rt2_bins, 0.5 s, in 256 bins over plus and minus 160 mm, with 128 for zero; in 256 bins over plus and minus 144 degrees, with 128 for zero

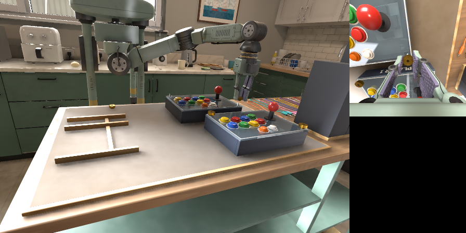R 633 438 109, 0 -1 -100, 16 99 -1, 23. Base. Camera 1231 -119 305, -85 38 -38, 38 92 8

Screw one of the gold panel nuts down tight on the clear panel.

0 129 127 118 128 128 128 227 128 128 128
